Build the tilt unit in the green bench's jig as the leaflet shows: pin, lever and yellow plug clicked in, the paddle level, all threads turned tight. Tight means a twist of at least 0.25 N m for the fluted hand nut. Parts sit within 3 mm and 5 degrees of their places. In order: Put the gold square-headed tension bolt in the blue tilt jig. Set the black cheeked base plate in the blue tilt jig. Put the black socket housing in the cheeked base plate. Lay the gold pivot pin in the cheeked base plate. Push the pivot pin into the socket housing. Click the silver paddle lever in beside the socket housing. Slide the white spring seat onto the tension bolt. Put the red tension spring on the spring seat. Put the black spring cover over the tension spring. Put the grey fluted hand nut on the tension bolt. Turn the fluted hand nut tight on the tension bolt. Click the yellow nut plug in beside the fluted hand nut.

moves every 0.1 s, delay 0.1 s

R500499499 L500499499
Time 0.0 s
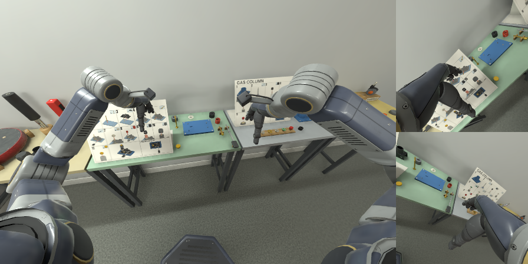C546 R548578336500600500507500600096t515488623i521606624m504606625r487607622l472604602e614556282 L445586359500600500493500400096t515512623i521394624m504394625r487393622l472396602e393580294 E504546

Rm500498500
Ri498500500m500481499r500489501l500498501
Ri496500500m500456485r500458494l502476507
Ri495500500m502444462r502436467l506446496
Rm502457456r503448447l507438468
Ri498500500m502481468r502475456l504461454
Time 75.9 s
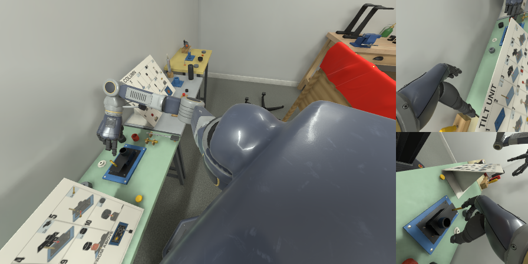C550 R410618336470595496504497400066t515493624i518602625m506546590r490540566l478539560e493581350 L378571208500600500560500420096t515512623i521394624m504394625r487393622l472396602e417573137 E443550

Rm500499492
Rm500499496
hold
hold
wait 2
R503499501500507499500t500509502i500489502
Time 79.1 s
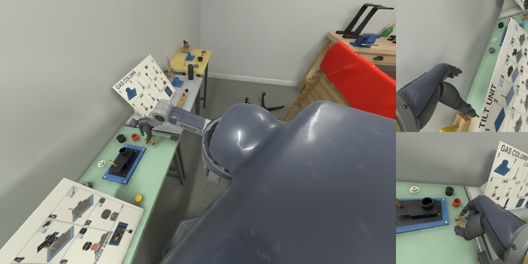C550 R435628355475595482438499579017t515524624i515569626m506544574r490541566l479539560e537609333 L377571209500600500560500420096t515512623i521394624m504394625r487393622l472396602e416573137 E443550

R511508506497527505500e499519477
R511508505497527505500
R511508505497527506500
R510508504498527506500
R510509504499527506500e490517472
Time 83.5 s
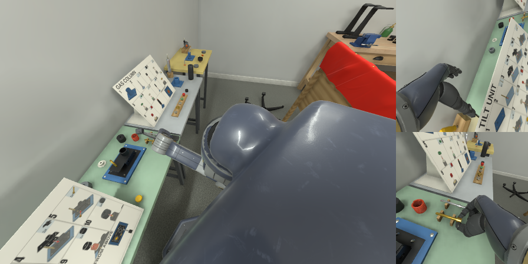C550 R443646360451587511522500597002t515534624i517558625m506544567r490540560l479540554e531628299 L377571209500600500560500420096t515512623i521394624m504394625r487393622l472396602e416573137 E443550

R501498500
R501495500m500500497l500501498
R501490499m500501498r499501498
R501483497
R503483490
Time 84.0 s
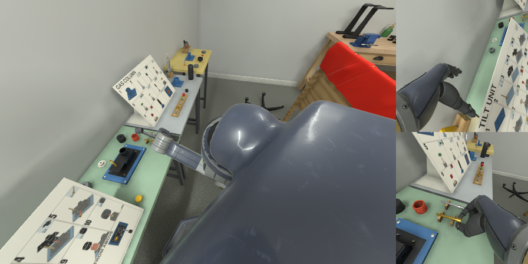C550 R443644360451587512522500597002t516534624i517558625m507544564r490541557l478541552e531627300 L377571209500600500560500420096t515512623i521394624m504394625r487393622l472396602e416573137 E443550

R507491478500500501500e503503484
R508497470500500502500e515499491
R506500463e524490516
R503505457500499501500e522485532
R495507455500499501500e505489531
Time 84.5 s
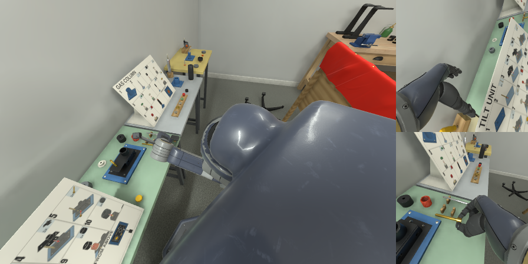C550 R445639347450586512522500598003t515534624i517558625m507545563r490542556l478541551e536626301 L377571209500600500560500420096t515512623i521394624m504394625r487393622l472396602e416573138 E443550

R486507455500500501500e485500514
R483505461
R486504471
R492502483
Rt505527489m500500499r500501500l500501499
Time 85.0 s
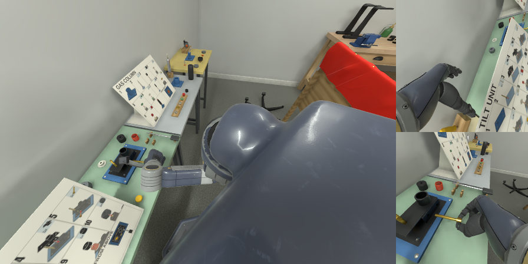C550 R438642325449585512522500598003t515534624i517558625m507545563r490542556l478541551e531626305 L377571209500600500560500420096t515512623i521394624m504394625r487393622l472396602e416573137 E443550

R501500500
hold
hold
R501499500
hold
hold
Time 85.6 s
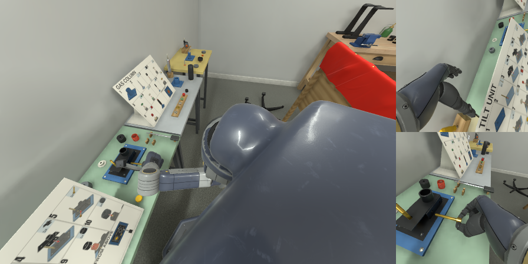C550 R437643324448585512522500598003t515534624i517558625m507545562r490543556l478542551e530627304 L377571209500600500560500420096t515512623i521394624m504394625r487393622l472396602e416573137 E443550

hold
hold
hold
R501500501
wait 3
R499500500500501501500
R497500500500503500500
R495499501500504500500t505527489
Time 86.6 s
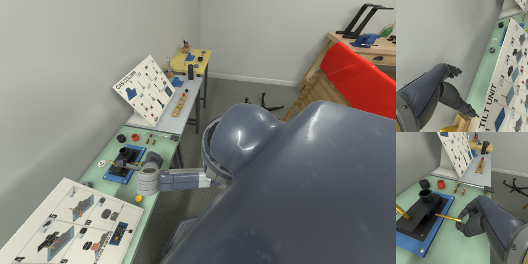C550 R436643324448585512523500597003t515534624i517558625m507545562r490543556l478542551e530627303 L377571209500600500560500420096t515512623i521394624m504394625r487393622l472396602e416573137 E443550

R495499501500504500500
R496500500500503500500
R497500500500502500500
R498500501
R498500501
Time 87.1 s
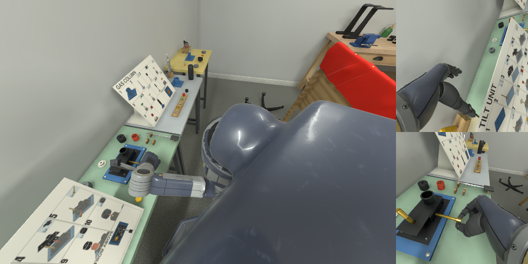C550 R434643325450585515529500596003t516534624i517558625m507545562r490543556l478542551e524630291 L377571209500600500560500420096t515512623i521394624m504394625r487393622l472396602e416573137 E443550

R498500501
R498499501
R499499501
R500500501
hold
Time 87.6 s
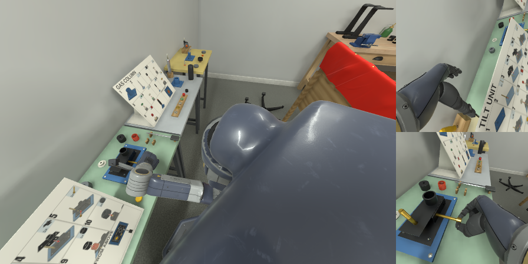C550 R432643325450585515528500596003t516534624i517558625m507545562r490543556l478542551e522630285 L377571209500600500560500420096t515512623i521394624m504394625r487393622l472396602e416573138 E443550

hold
hold
Rt506527488
hold
hold
R499499500
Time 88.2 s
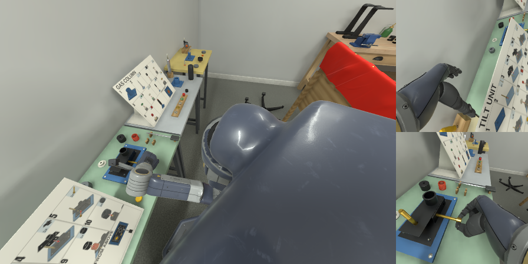C550 R432643325450585515528500596003t516534624i517558625m507545562r490543556l478542551e522630285 L377571209500600500560500420096t515512623i521394624m504394625r487393622l472396602e416573137 E443550

R497499500
R496500500500501500500
R495500502
R494499502
R494499502
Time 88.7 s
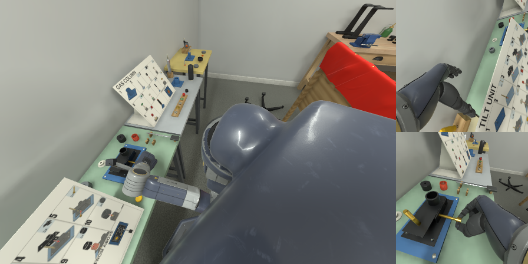C550 R429643325450585515529500596003t516534624i517558625m507545562r490543556l478542551e517630273 L377571209500600500560500420096t515512623i521394624m504394625r487393622l472396602e416573138 E443550

R493500502
R493499502
R493499502
R492499502
hold
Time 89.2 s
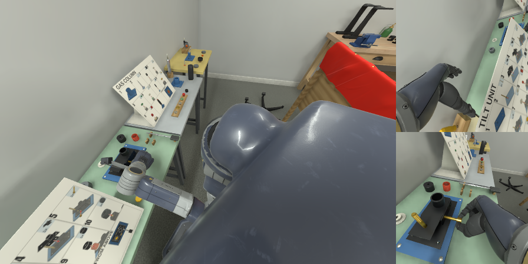C550 R425643326450585516529500596002t515534624i517558625m507545562r490543556l478542551e511628265 L377571209500600500560500420096t515512623i521394624m504394625r487393622l472396602e416573138 E443550

R498500500
hold
hold
hold
R501500500
hold
